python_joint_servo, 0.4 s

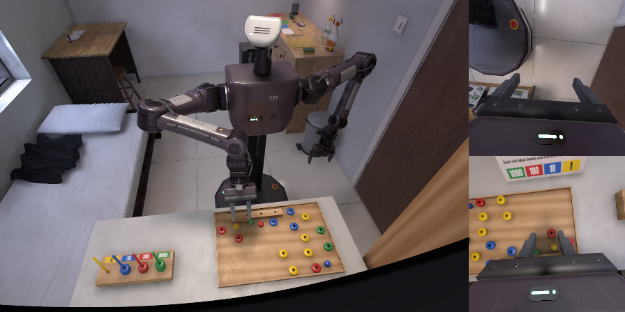R joints 114 42 -112 120 -70 -17 -12, 512 -149 906, 50 -1 -87, -3 -100 0, 44. L joints 63 118 -143 130 -14 -26 74, 53 380 644, 0 0 -100, 0 100 0, 110. Torso joints 632. Base. Camera 976 -221 1697, -70 8 -71, 12 99 -1
right.servo_j([1.989, 0.734, -1.952, 2.096, -1.224, -0.296, -0.218])
right.gripper.move(0.044)
left.servo_j([1.097, 2.051, -2.498, 2.265, -0.240, -0.462, 1.291])
left.gripper.move(0.110)
torso.move(0.632)
base.move(0.000, 0.000, 0.000)

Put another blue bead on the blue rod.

right.servo_j([1.941, 0.396, -1.945, 2.026, -1.247, -0.317, 0.054])
left.servo_j([1.100, 2.048, -2.503, 2.262, -0.236, -0.462, 1.291])
torso.move(0.633)
